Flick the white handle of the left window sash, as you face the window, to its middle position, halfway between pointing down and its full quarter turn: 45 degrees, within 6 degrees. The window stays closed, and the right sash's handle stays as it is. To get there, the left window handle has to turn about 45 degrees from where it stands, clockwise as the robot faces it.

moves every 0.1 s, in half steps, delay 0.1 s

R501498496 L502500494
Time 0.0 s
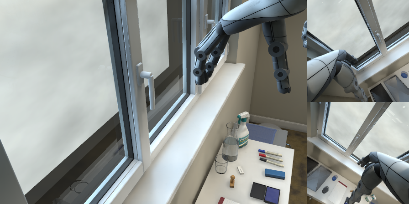C530 R610561416500600500411500545104t509490633i525612635m507613635r489613631e687578420 L534549351500600500589500455104t509510633i525388635m506387635r489387631e592563291

L501506501500502503500
L501516511498506509500
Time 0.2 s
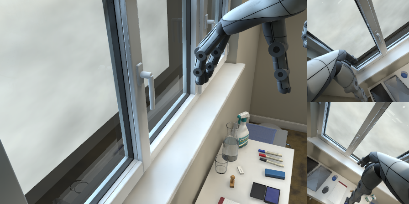C530 R610561416500600500411500545104t509490633i525612635m507613635r489613631e687578420 L534549351500600500589500455104t509510633i525388635m506387635r489387631e592563291

L502530525495512514500
L501544541493518520500
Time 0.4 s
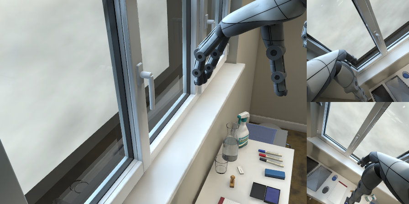C530 R610561416500600500411500545104t509490633i525612635m507613635r489613631e687578420 L534552354495600498587504451104t509510633i525388635m506387635r489387631e591562286

L499554552493522526500
L498560560492524527500e492498469
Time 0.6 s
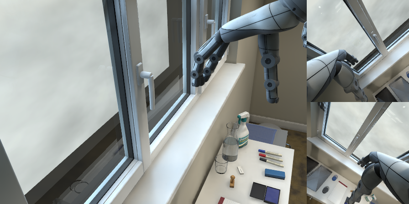C530 R610561416500600500411500545104t509490633i525612635m507613635r489613631e687578420 L534556358488599496584508446104t509510633i525388635m506387635r489387631e590562283

L497562561492526527500e492500479
L495562563492526527500e490504491
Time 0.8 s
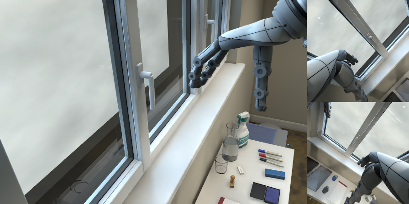C530 R610561416500600500411500545104t509490633i525612635m507613635r489613631e687578420 L532564367475597493576515437104t509510633i525388635m506387635r489387631e589562279

L492560563493526529500e486508498
L490560563493526529500e485508508
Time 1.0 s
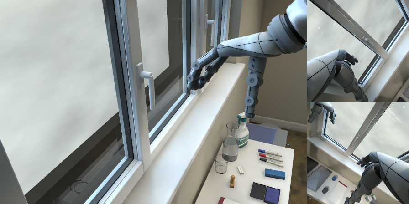C530 R610561417500600500411500545104t509490633i525612635m507613635r489613631e687578420 L531571374465593493568521429104t509510633i525388635m506387635r489387631e588562279

L487558563492526527500
L487556563492526527500
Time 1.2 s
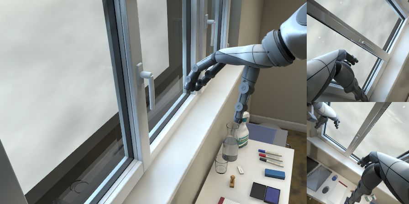C530 R610561416500600500411500545104t509490633i525612635m507613635r489613631e687578420 L530575379457590494561524424104t509510633i525388635m506387635r489387631e588563280

L486556565492526530500
L483554568492526530500
